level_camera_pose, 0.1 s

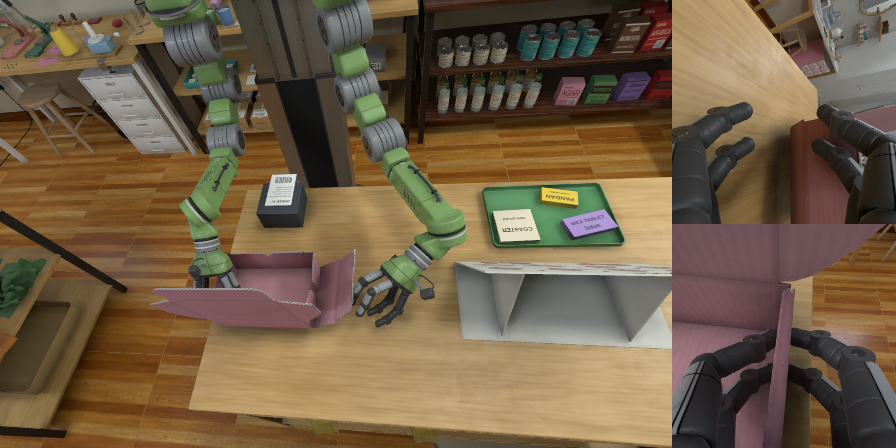R -409 800 306, 3 69 -73, -100 1 -3, 3, tips 19 -9 143, 18 10 144, -18 6 142, -18 -13 144. L -37 755 263, -73 38 -57, -50 -87 5, 56, tips 18 37 147, 18 -36 146, -18 -36 146, -18 36 147. Base. Camera 829, -12 83 55, 99 14 0
R398700326503569427400501497003t500500500i500500500m500500500r500500500 L491689316427538443450413505056t500500500i500500500m500500500r500500500 B500500500

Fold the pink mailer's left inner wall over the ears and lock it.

R398700327498569428400494497000t500523486i500468480m500472480r500535478 L483684317427538443450413505057r500502500
